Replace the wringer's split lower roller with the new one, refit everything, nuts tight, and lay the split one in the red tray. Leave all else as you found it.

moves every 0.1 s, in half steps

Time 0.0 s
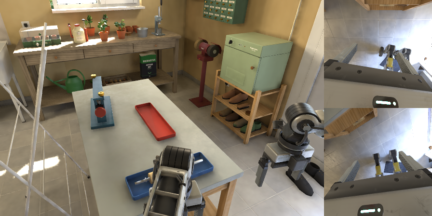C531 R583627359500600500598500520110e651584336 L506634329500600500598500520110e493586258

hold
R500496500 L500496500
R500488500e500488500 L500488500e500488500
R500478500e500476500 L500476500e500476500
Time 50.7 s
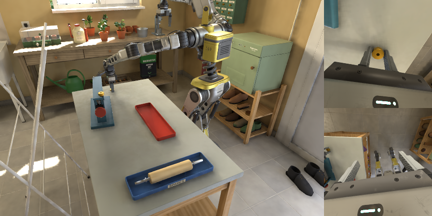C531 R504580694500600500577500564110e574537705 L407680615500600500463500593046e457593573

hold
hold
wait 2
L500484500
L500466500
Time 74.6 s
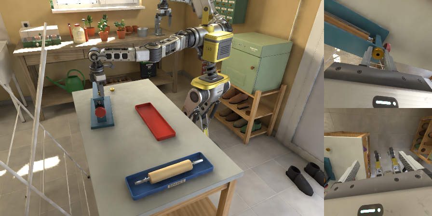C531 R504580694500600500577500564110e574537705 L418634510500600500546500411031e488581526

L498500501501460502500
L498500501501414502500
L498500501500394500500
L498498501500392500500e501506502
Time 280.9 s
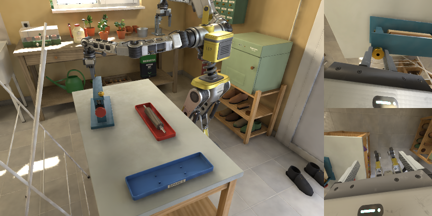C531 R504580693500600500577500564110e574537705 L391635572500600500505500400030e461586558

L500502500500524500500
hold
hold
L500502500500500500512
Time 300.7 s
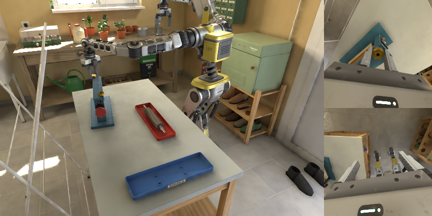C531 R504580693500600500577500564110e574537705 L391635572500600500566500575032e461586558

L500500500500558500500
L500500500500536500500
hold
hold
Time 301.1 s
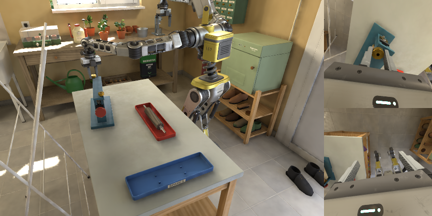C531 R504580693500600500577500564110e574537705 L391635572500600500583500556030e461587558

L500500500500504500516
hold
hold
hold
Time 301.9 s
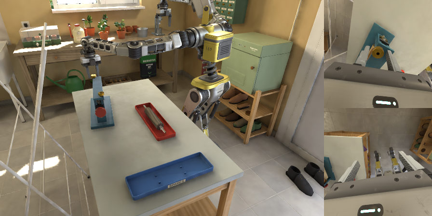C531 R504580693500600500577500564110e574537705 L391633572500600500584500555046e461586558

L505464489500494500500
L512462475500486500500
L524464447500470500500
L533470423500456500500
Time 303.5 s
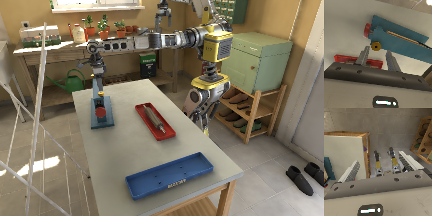C531 R504580693500600500577500564110e574537705 L418625511500600501462499593046e488567527

L503514490500494500500
hold
L500500500
hold
L500502500
L500510500
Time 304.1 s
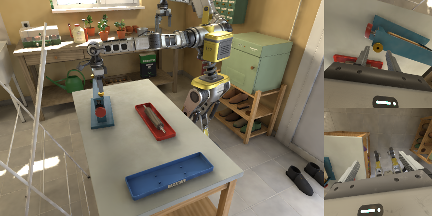C531 R504580693500600500577500564110e574537705 L418627510500600501461499592046e488568527

L500520500
L500528500498500501500
L500534500
L500528500
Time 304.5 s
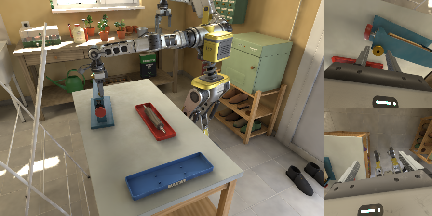C531 R504580693500600500577500564110e574537705 L418632510500600500461500592046e488569527

L500518503
L500508500
L500504500
hold
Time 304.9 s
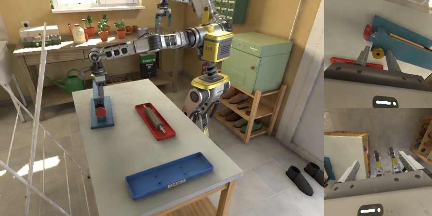C531 R504580693500600500577500564110e574537705 L418635510500600500461500592046e488570527

L500500500500500500460
L500498500500500500460
L500498500500500500460
L500498500500500500490
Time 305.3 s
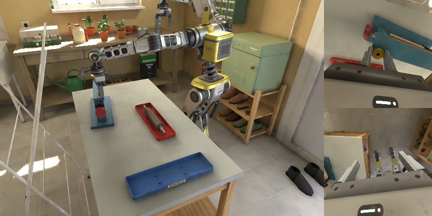C531 R504580693500600500577500564110e574537705 L418635510500600500461500592031e488570527

L500498500500500500490
L500498500500500500490
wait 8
L498498501500534500500
L498498501500566500500
L498498501500576500500
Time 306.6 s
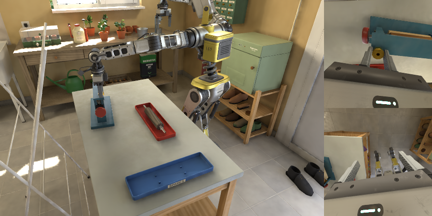C531 R504580693500600500577500564110e574537705 L418635510500600500490500600031e488570527

L498498501500578500500
L498498501500580500500
L498498501500580500500
L498498501500580500500
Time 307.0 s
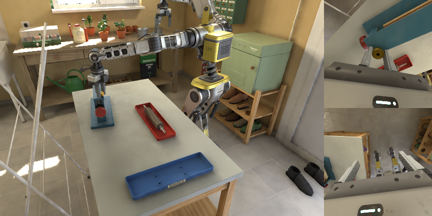C531 R504580693500600500577500564110e574537705 L418635510500600500547500588031e488571527

L498498501500576500500
L498498501500558500500
L498498501500540500500
L498498501500530500500
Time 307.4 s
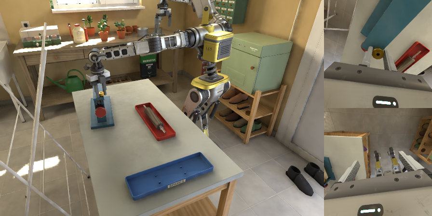C531 R504580693500600500577500564110e574537705 L418635510500600500576500565031e488572527

L500500500500490500500
L500500500500480500500
hold
hold
hold
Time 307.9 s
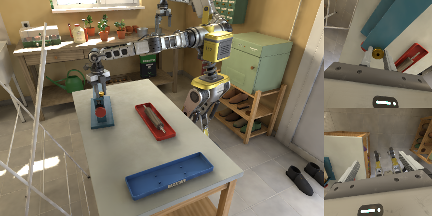C531 R504580693500600500577500564110e574537705 L418635510500600500572500569030e488572527

L500500500500524500500
L500500500500550500500
L500500500500560500500
L500500500500562500500
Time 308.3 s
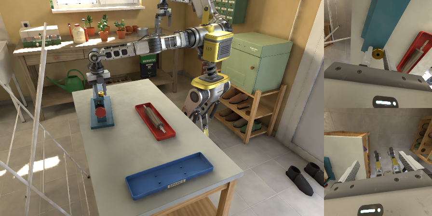C531 R504580693500600500577500564110e574537705 L418635510500600500591500541030e488572527

L502500499500562500500
L502500499500558500500
L500500500500536500500
L500500500500514500500
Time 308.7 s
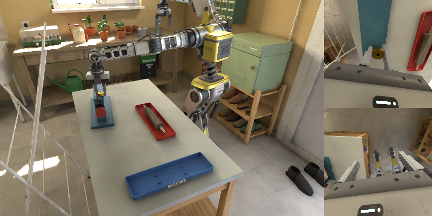C531 R504580693500600500577500564110e574537705 L418635510500600501599500511030e488572526

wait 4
L502502499
hold
hold
L500500500500500500500
hold
hold
hold
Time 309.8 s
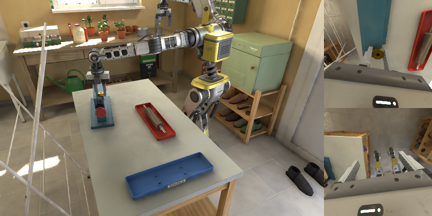C531 R504580693500600500577500564110e574537705 L418635510500600501599500510030e488572526

L500500500500500500516
hold
hold
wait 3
L500500500500500500460
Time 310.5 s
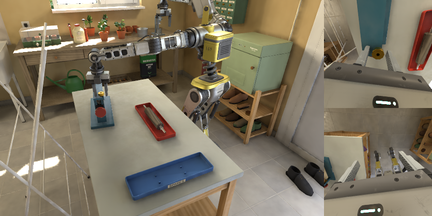C531 R504580693500600500577500564110e574537705 L418635510500600501600500510046e488572526

L500500500500500500460
L500500500500500500465
hold
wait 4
L500500500500526500500
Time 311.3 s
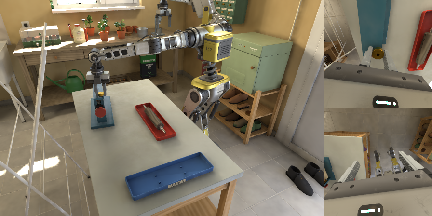C531 R504580693500600500577500564110e574537705 L418635510500600501600500508030e488572526

L502502499498548501500
L502502499498558501500
L502502499500556500500
L502502499500544500500
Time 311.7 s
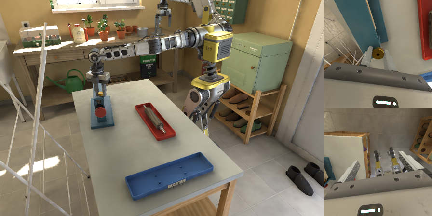C531 R504580693500600500577500564110e574537705 L418635510500600501596501470030e488573526

L502502499500530500500
L500500500500498500500
hold
hold
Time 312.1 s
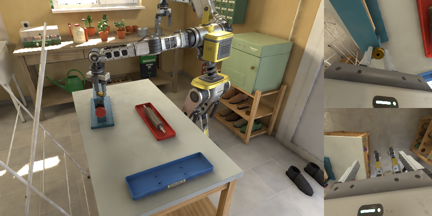C531 R504580693500600500577500564110e574537705 L418635510500600500595500468030e488573526

hold
hold
L500500500500520500500
L500500500500542500500
L500500500500554500500
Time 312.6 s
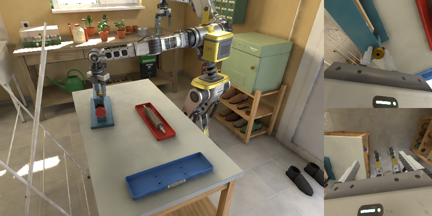C531 R504580693500600500577500564110e574537705 L418635510500600500587500451031e488573526

L500500500500556500500
L500500500500554500500
L500500500500554500500
L500500500500552500500
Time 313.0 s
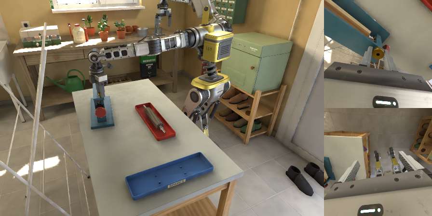C531 R504580693500600500577500564110e574537705 L418635510500600500561500421031e487574526

L500500500501548502500
L503500500500534500500
hold
L500500500500504500500
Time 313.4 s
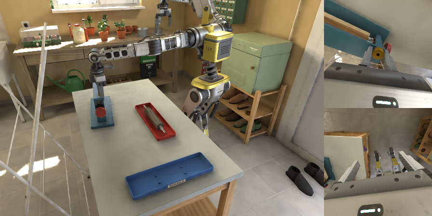C531 R504580693500600500577500564110e574537705 L418635510500600501546501411031e488574526

hold
L500500500500502500515
hold
hold
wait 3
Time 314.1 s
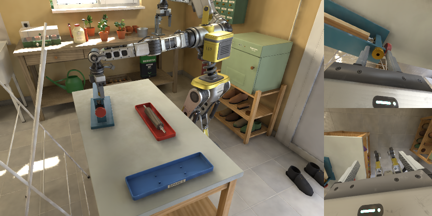C531 R504580693500600500577500564110e574537705 L418635510500600501545500411046e488574526

hold
hold
L500488500
L503474500
L508456504
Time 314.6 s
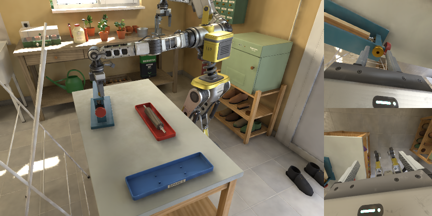C531 R504580693500600500577500564110e574537705 L418631510500600501545500411046e488573526

L517442510500500500540
L537438525500500500540
L558444537500500500540
L566454542500500500515
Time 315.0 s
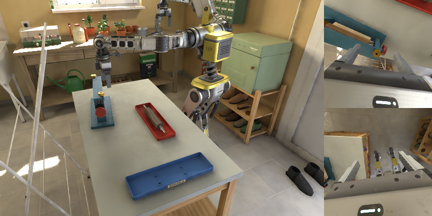C531 R504580693500600500577500564110e574537705 L428618516499600500545500411100e498568521

L563464541
L547478533
L531490520
L514496510
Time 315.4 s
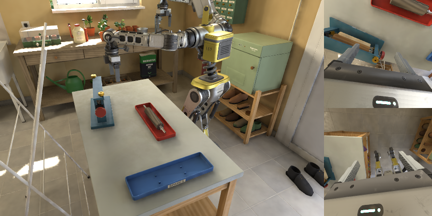C531 R504580693500600500577500564110e574537705 L437614522499600500545500411100e508565518

hold
hold
hold
hold
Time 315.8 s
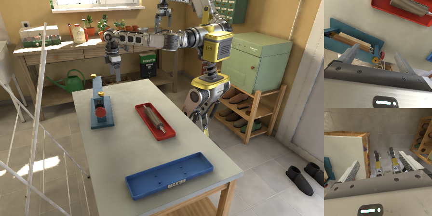C531 R504580693500600500577500564110e574537705 L437614522500600500545500411100e509565518

hold
hold
hold
hold
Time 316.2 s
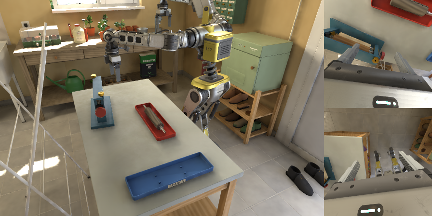C531 R504580693500600500577500564110e574537705 L437614522500600500545500411100e509565518

done
